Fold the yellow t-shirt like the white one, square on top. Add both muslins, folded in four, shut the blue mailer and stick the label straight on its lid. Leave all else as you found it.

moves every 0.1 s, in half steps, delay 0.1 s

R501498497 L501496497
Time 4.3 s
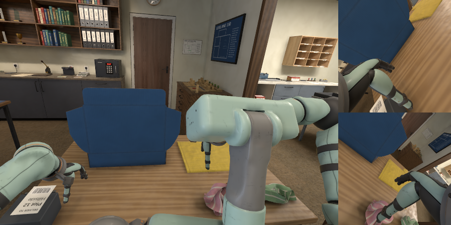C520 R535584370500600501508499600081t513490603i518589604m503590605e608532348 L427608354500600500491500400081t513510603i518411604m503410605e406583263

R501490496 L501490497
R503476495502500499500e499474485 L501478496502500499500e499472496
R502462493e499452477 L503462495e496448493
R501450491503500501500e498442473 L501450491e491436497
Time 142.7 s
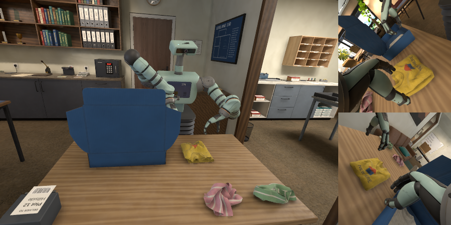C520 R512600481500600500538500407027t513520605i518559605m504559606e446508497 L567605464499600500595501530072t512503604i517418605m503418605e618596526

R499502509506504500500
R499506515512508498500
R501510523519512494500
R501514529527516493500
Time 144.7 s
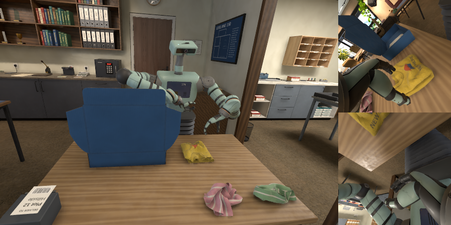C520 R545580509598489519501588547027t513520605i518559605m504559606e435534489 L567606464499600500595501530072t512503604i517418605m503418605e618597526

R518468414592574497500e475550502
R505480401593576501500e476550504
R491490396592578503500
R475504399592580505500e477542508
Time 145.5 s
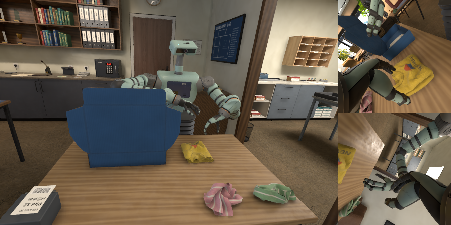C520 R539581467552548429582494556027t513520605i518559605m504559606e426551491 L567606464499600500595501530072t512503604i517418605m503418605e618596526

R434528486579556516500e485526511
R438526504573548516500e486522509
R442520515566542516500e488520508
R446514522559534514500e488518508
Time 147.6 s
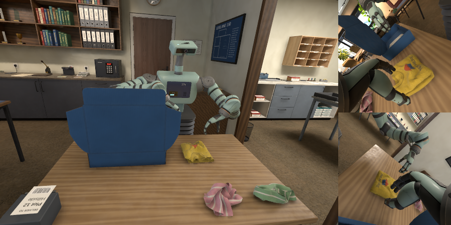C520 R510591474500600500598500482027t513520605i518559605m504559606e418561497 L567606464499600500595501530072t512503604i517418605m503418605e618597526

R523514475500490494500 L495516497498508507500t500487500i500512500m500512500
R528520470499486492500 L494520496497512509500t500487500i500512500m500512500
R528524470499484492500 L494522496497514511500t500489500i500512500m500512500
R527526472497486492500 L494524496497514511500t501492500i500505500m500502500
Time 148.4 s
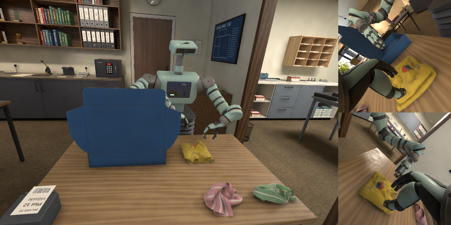C520 R521602462511599501599489501036t512515605i518564605m504564606e429574493 L564615462486599499598514514041t513487604i517434605m503432605e612603527

R519534487498488494500 L496524501t500494499i500504499m500503499
R518536492499492496500 L496524501t499506500i500496500m500499500
R516540492499496498500 L497522503t500504500e483514506
R516542492500496500500 L497524503t500505501
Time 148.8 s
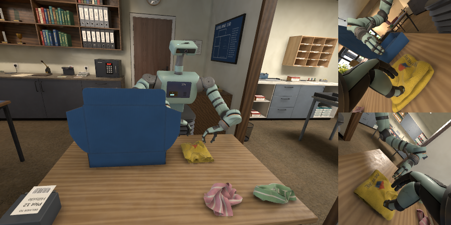C520 R526610459515599502598485510036t512515605i518564605m504564606e435580493 L563621462485599498598515513031t513481604i517439605m503436605e610605529

R513544496 L499524503
R508546499498498501500 L499524503
R504546501 L499524503
R503544501 L499524503
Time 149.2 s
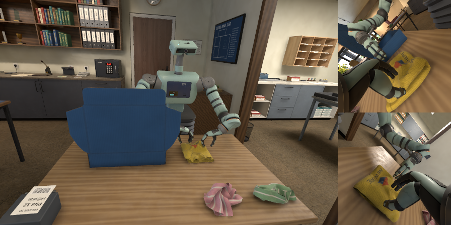C520 R528621457515599502598485512036t512515605i518564605m504564606e440586494 L563627462485599498598515513037t513486605i517436605m503436605e608608530

R501544502 L498524501
R499544503 L498522501
R499536503 L499518503
R501526502 L501512502
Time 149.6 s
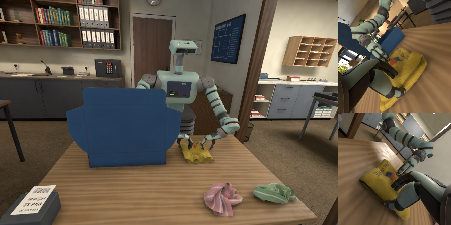C520 R529631457515599502598485512036t512515605i518564605m504564606e442591496 L563633462485599498598515513037t513486605i517436605m503436605e606610532

R499512503 L501504502
R499500503500500500500
hold
hold
Rm500500499
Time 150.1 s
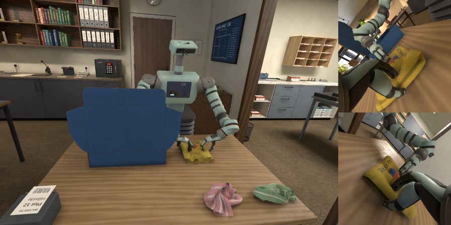C520 R529635457515599502598485512037t512515605i518564605m504564605e443593497 L563635462485599498598515513037t513486605i517436605m503436605e605611532

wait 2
R499498503 L499498503
R501500502 L499500503
R501500502m500500501
L501500502
R499500503
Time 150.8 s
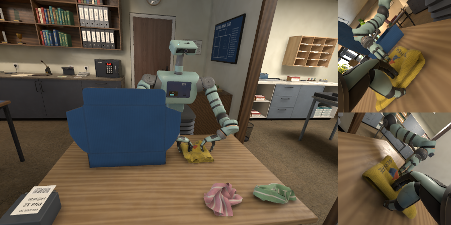C520 R529635457515599502598485512037t512515605i518564605m504564605e443593497 L563635462485599498598515513037t513486605i517436605m503436605e605611532

L498500501
R501500502
R501500502
L499500503m500500501
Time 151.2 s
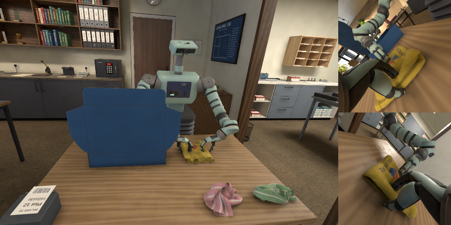C520 R529636457515599502598485512037t512515605i518564605m504564606e443593497 L563636462485599498598515513037t513486605i517436605m503436605e605611532

R501500502i499500500
L499500503
R499500503
R499500503m499500500 Li501499501
hold
R501500502m500500499
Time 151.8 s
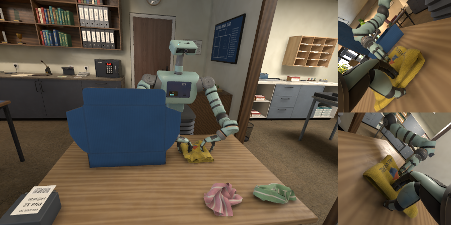C520 R529636458515599502598484512037t512515605i517564605m503564605e443594497 L562636462485599498598515513037t513486605i518436606m503436605e605611532

hold
Lm500499500
Ri501500500
Rm500501501
hold
Li499500500
Li499500499
Ri500501500
hold
R499500503500500500500t500502500i500499500m500499500 Lt500497500i500501500m500501500
R501500502501500496500t500505500i500495500m500495500 L498500501499500504500t500494500i500504500m500505500
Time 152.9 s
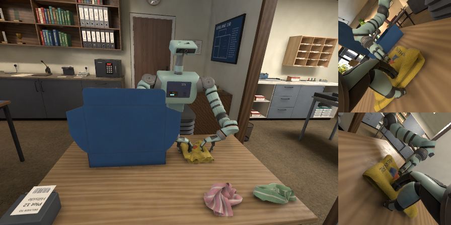C520 R529636458515599502598484512037t512515605i518564605m503564605e443594497 L562636462485599498598515513037t513486605i517436605m503436605e605611532

R505500503501500491500t500505500 L496500501499500509500
R505500503501500489500t500505500i500495500m500495500 L494500502497500511500t500495499i500504500m500505500
R505500503501500489500t500504500i500495500m500495500 L494500500497500511500t500495499i500504500m500505500
R505502503501500489500t500504500i500495500m500496500 L494500500499500511500t500495500m500505500
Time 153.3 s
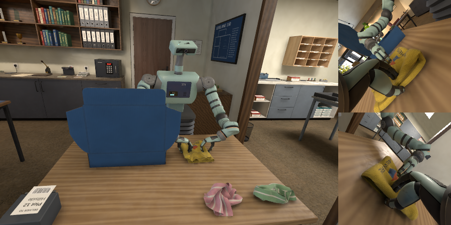C520 R530636458522597503597478512027t513520605i518559605m503559605e443596498 L561637462478598497597522512027t513480604i517440605m503441605e604612533

R505502503503500489500t500504500i500495500m500496500 L494500502499500511500t500497500i500503500m500505500
R505500503503500489500t500504500i500495500m500496500 L494500502497500511500t500497500i500503500m500505500
R505500503501500489500t500504500i500495500m500496501 L494502500497500511500t500496500i500503500m500505500
R505500503501500489500t500505500i500495500m500496501 L494502500499500511500i500503500m500505500
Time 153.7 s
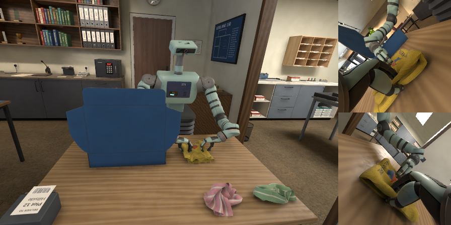C520 R532636458530595504594470512017t513524605i518553605m503554605e444598500 L560636462470595496595530512019t513476604i517445605m503446605e603613534

R504500501502500487500t500505500i500495500m500496501 L494500500499500511500t500497500i500503500m500505500
R504498501502500487500t500505500i500495500m500495500 L492500501498500513500t500496500i500503501m500505500
R505498503501502489500t500506500i500494500m500495500 L494500500497500511500t500495500i500503501m500506500
R505500503500500494500t500506500i500494500m500494500 L496500501498500507500i500504500m500506500
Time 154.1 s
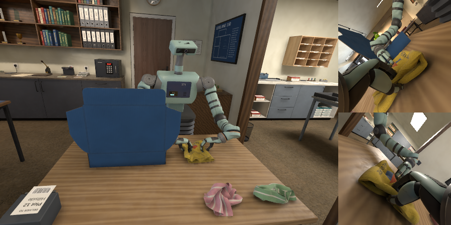C520 R533636458538592505591461512008t513528605i518549606m503549605e444601502 L559636461462592495592539512013t513474605i517448605m503450606e602614535

Rt500506500i500493500m500494500 Lt500494500i500507500m500507500
Rt500508499i500492498m500494499 Lt500498500i500507500m500505499
Rt500504499i500492498m500493499 Lt500498499i500507499m500502498
Rt500506499i499495499m500494499 Li500509498
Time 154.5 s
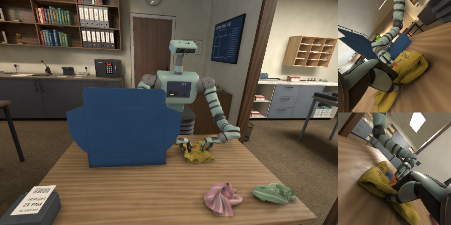C520 R533636458539592506591460512003t513529606i518544606m503545606e445601502 L558636461460591494591541511009t513474606i517452607m503453607e601615535

Rt501516495i498491497m501495497 L498502501i500509498
Rt502527490i497485493m501492495 Lt501489497i500508497m501505498
Rt504536483i497479489m501489493 Lt502479493i499513494m501508497
Rt504535484 L499502503t503470487i498519490m501511495
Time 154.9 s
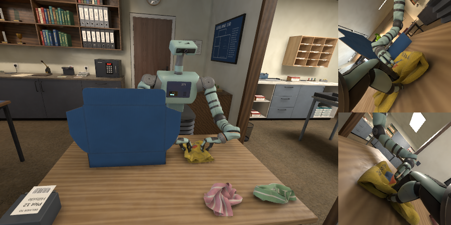C520 R533636458539592506591460512002t513529606i519543606m503544606e445602502 L558636461460591495591541512007t513474605i518455606m504454605e601615535

Rt503534484 L499502503t503470487
hold
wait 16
R501496502 L498494501
R501488502499502498500 L498486501501500497500
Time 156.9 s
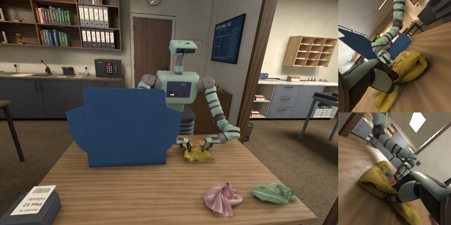C520 R533636458539592506591461512002t513530606i519543606m502544606e445601502 L558636461460591495591541512004t514472605i518455606m504456605e601615535

R500478500500502500500 L498478501
R501470502499500503500 L499470503501500496500
R501468502 L499466503501500496500
R501466502499500503500 L496464501501500496500i498519491
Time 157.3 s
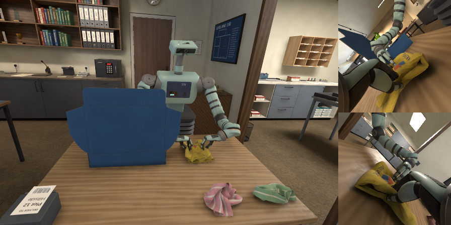C520 R534631458538592505592461511002t513530606i519543606m502544606e444600501 L558632461462593495592538512003t514471605i518455606m504456605e603614534

R501466502499500503500 L496466501501500496500
R501468502499500503500 L499468503
R501474502499500503500 L498472501499500498500t502472487
R501480502 L498480501
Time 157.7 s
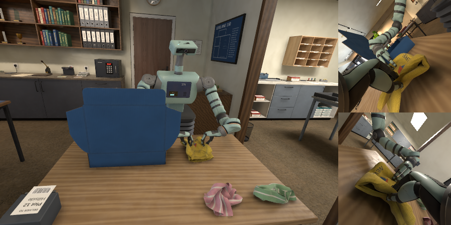C520 R534625458536593504592464512002t513530606i519543606m502544606e442596499 L558625461465594496593535512003t514471605i518455606m504456605e605611532

L499490503501500497500
hold
L501496502m500508496
hold
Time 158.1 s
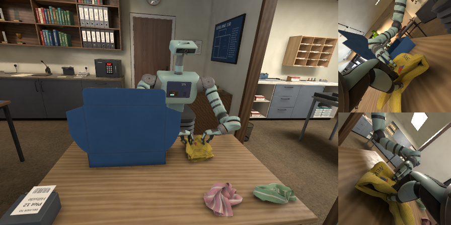C520 R534623458536593504593464512002t513530606i519543606m502544606e442595499 L557623461466594496593534512003t514471605i518455606m505456605e606610531

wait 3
R499496503
R499494503501500502500 L499496503m499508496
R499488504 L499488503
R499480504499500503500 L499480504499500498500
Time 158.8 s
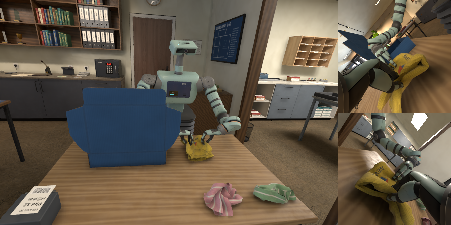C520 R534623458535594504593465512002t513530606i519543606m502544606e442595498 L557623461466594496593534512003t514471605i518455606m505457605e606610531

R499470504499500504500 L498470507499500496500t502471487i498520491
R498462507500500506500 L498462507501500496500
R499460511500500506500 L499460509501500496500
R499460511500498506500 L497460511501500496500i498520490m500509496e505488490
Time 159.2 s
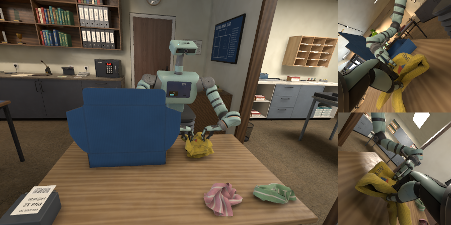C520 R534617459532595504594468512002t513530606i519543606m502544606e441591496 L557617462469595496594531512003t514471605i518456606m504457605e608608530

R497460511500498506500 L497460511501500496500t502470486i498520490
R498460513499500504500 L497462511499502496500
R499462515499500504500 L496462514499502496500
R499462515500500506500 L497462516501500496500i498520490
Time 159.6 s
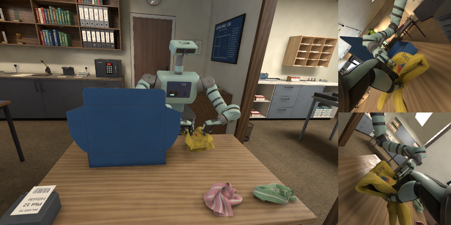C520 R533609461528596503595472512002t513530606i519543606m502544606e439586494 L557609464472596496595528512002t514472605i518456606m504457605e611605528

R499464517500500506500 L497464518503500495500
R498464520499500504500 L496464520503500495500
R499464522499498504500 L497464522500500494500
R497466522500498506500 L497466522500500494500
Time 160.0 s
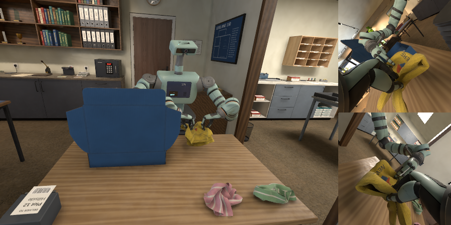C520 R533601465524597503596476512002t513530606i519543606m502544606e438580492 L556601468476597497596524512002t514472605i518456606m504458605e614601527

R498472520 L496474520
R499480515501500502500 L499482515501500497500
R499488509501500502500 L499488509
R499494504
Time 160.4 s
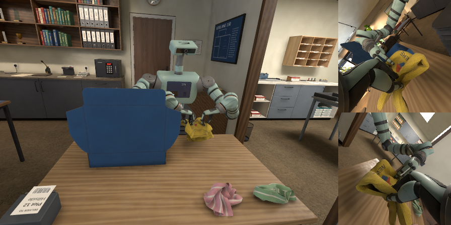C520 R533596468521598503597479513002t513530606i519543606m502544606e437576491 L556597471479598497597521513002t514472605i518456606m504458605e618598526

hold
hold
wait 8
R499498503498500501500
B500495500
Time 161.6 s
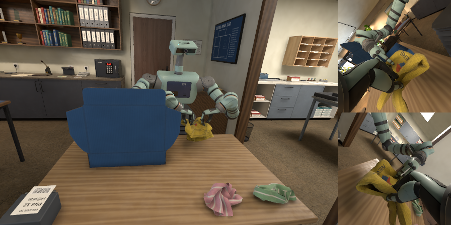C520 R533596468520598503597479513002t513530606i519543606m502544606e437575490 L556596471479598497597521513002t514472605i518456606m504458605e618597526

B500485500
B500473500
B500462500
B500452500
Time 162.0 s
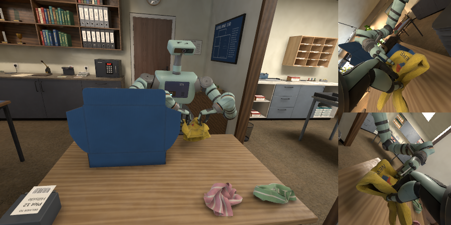C520 R525597467520598503597480513002t513530606i519543606m502544606e430575490 L549597470479598497597522513002t514472605i518456606m504458605e612597525

B500445500
B500439500
B500436500
B500435500
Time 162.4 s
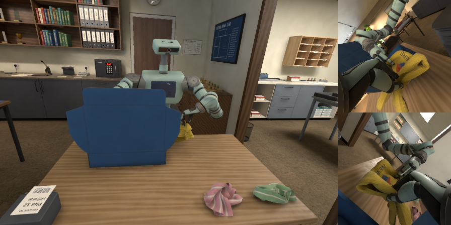C520 R500596464520598503597480513002t513530606i519543606m502544606e407575487 L523596467479598497597521512002t514472605i518456606m504458605e588597522

B500436500
B500440500
B500446499
B500453499
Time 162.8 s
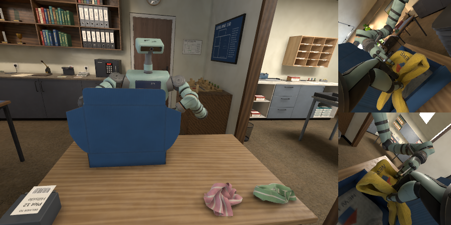C520 R472596461520598503597479513002t513530606i519543606m502544606e380575483 L495596464480598497597521513002t514472605i518456606m504458605e561597519

B500462500
B500473500
B500484500
hold
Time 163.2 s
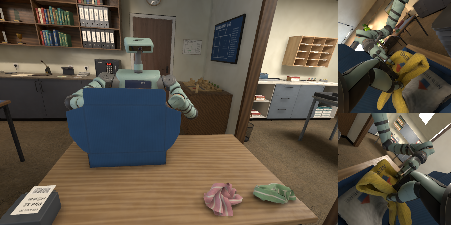C520 R456596459521598503597479513002t513530606i519543606m502544606e363575481 L480596462480598497597521512002t514472605i518456606m504458605e544597517

hold
hold
hold
hold
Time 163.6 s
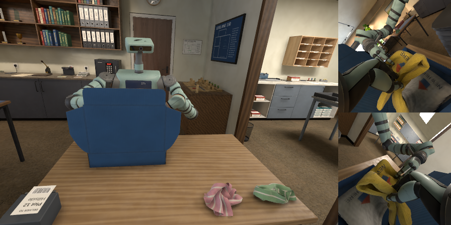C520 R458596459520598503597480513002t513530606i519543606m502544606e361575481 L481597462479598497597521512002t514472605i518456606m504458605e542597517

hold
hold
hold
R499502498498500501500 L499502498499500498500
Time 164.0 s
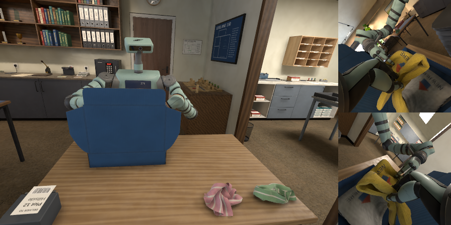C520 R457596459520598503597480513002t513530606i519543606m502544606e361575481 L480596462479598497597521512002t514472605i518456606m504458605e542597517

R498508494497500499500 L498508494497500497500
R497514491496502499500 L496514489496500495500
R496518487494502500500 L494518487494498494500
R496522487493502498500 L494520487493498492500
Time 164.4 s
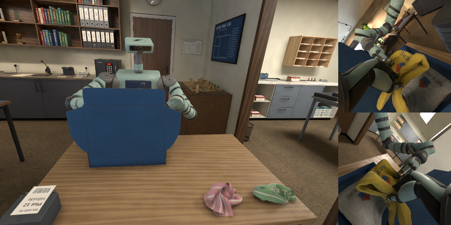C520 R457599457520598500597480513002t513530606i519543606m502544606e361576481 L480599459482598495598518512002t514472605i518456606m504458605e541598516

R496522489493502498500 L496520489493498492500
R495520491493500498500 L495520491493500492500
R496520495493500498500 L496522493495500491500
R498522494494502500500 L496522495495498491500
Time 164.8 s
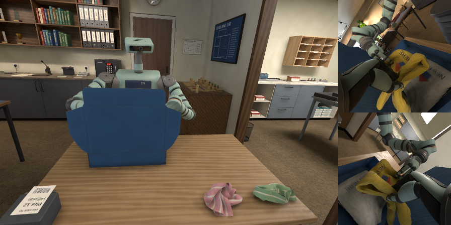C520 R456605454522597495597479513002t513530606i519543606m502544606e360580483 L479605457488599491598513512002t514472605i518456606m504458605e539600516

R499522496494502500500 L497520497493498492500
R497522499491502499500 L498522501494498494500
R498522501 L498522501494500494500e485518507
R499522503496500499500 L499522503496500493500e485516507
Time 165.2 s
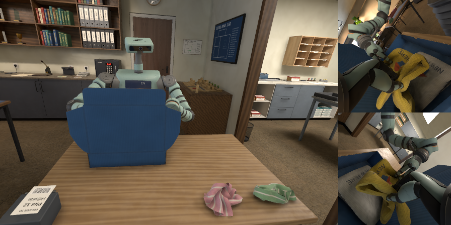C520 R455610452522597490597479513002t513530606i519543606m502544606e360584485 L479610455494599486599508513002t514472605i518457606m504458605e537602517

R499524504 L499524504
R498524507 L497524505501500496500
R498524507 L498524507
R501524508 L499522509
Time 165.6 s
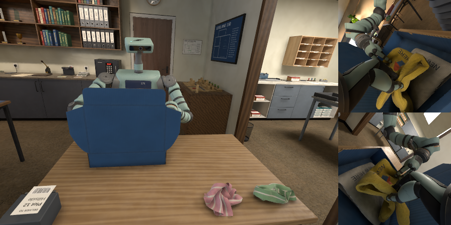C520 R455616453523597489597479513002t513530606i519543606m502544606e360587487 L479616456497599486599505513002t514472605i518457606m504458605e535605519

R501524508 L499522509501500497500
R499522509504500501500 L499522509505500496500
R497522509509500501500 L499522509508500499500
R497522509511498501500 L499522509509500501500
